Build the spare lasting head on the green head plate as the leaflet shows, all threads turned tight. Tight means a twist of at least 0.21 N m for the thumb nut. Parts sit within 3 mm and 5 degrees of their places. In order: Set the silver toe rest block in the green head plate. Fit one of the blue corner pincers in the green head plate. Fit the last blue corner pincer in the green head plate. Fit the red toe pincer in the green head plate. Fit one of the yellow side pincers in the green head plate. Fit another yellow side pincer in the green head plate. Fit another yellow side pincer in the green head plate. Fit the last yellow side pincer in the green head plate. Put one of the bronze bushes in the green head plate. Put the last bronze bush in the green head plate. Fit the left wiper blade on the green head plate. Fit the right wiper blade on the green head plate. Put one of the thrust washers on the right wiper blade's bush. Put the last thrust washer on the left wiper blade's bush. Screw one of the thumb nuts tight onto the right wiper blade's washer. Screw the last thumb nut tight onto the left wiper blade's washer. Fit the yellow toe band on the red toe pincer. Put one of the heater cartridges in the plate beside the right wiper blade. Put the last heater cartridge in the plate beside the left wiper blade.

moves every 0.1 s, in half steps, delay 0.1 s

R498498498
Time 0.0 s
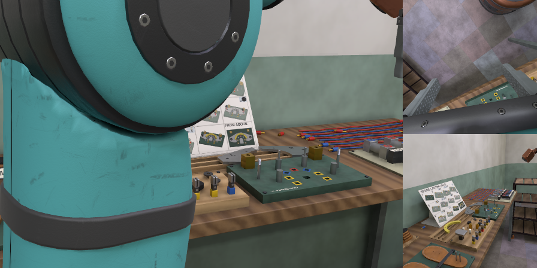C516 R587517394500600500400500494110

E490509
E464531
E432560
E405584
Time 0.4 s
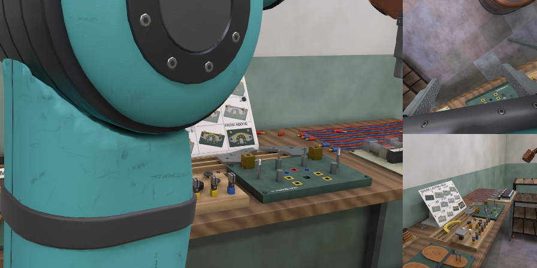C516 R587517394500600500400500495110

E395593
E405583
E435556
hold
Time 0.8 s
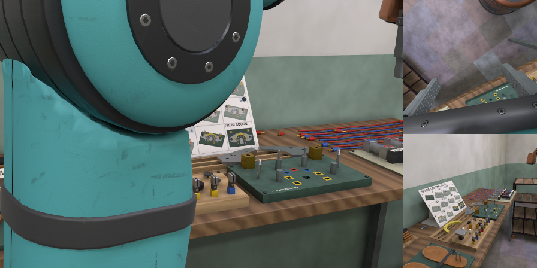C516 R587517394500600500400500495110

hold
hold
hold
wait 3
B499498503
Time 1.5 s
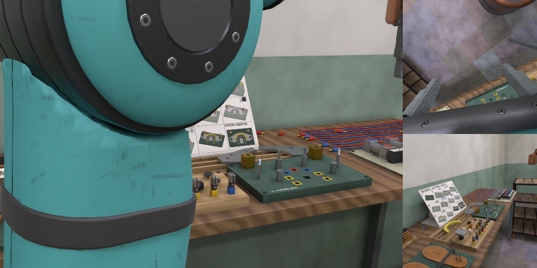C516 R587517394500600500400500495110

B498493509
B495486518
B493479526
B491472534
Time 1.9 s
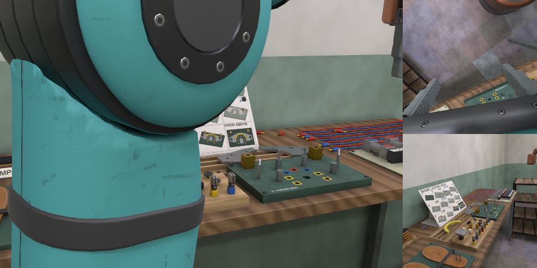C516 R586517397500600500401500490110

B490467542
B489461549
B488456555
B486451561
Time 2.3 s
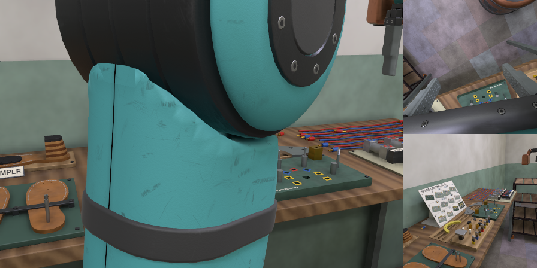C516 R585517407500600500402500478110

B485447567
B484443571
B484440575
B483437579
